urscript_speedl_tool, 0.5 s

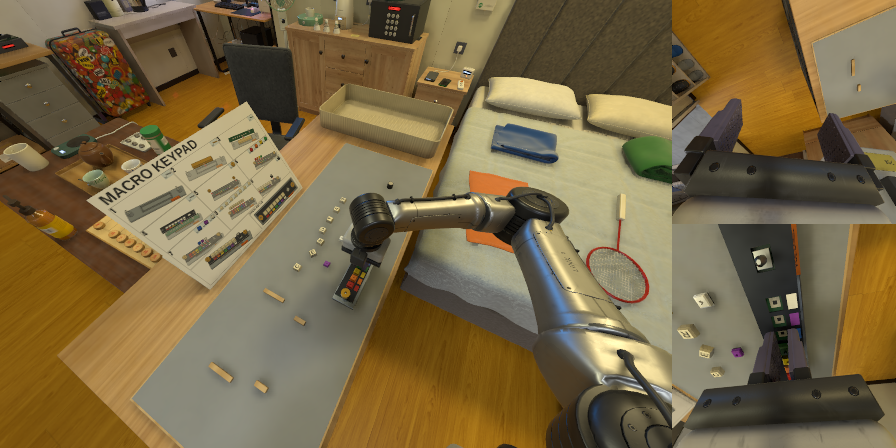R 66 510 256, 0 100 0, 88 0 -47, 13. L -449 233 -108, 0 100 0, 87 0 50, 94. Base. Head -30 54. Camera 571, 0 81 58, 100 0 0

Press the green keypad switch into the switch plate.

speedl(in_tool([0.000, 0.000, -0.005, 0.00, 0.00, 0.00]), a=5) # right
rq_move(179) # right
speedl(in_tool([0.000, 0.000, 0.000, 0.00, 0.00, 0.00]), a=5) # left
rq_move(0) # left
set_base([0.000, 0.000, 0.000])
set_head([0.00, 0.00])
